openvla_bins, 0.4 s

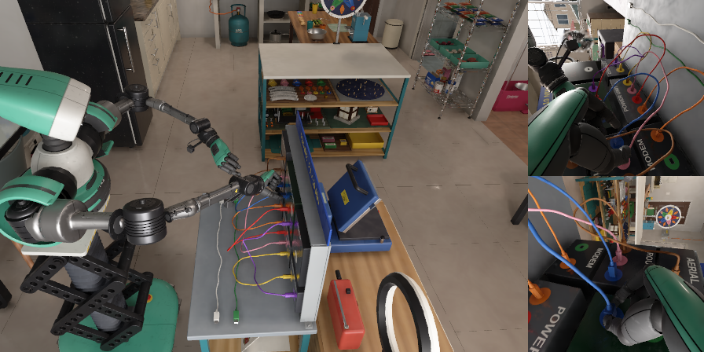R 58 65 1279, 74 48 47, -8 -63 77, 3, tips 17 35 124, 17 60 125, 7 45 63, -10 43 56, -22 41 51. L -101 -24 1385, 75 48 45, -6 -62 78, 16, tips 15 -25 125, 15 -69 126, 6 -43 74, -10 -40 66, -21 -39 60. Base. Camera 1840, 2 -78 -62

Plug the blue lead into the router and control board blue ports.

124 126 128 128 128 128 0 128 128 128 128 128 128 128 128 128 128 128 128 128 128 128 128 128 128 128 128 128 41 128 128 128 128 128 128 128 128 128 128 128 128 128 128 128 128 128 128
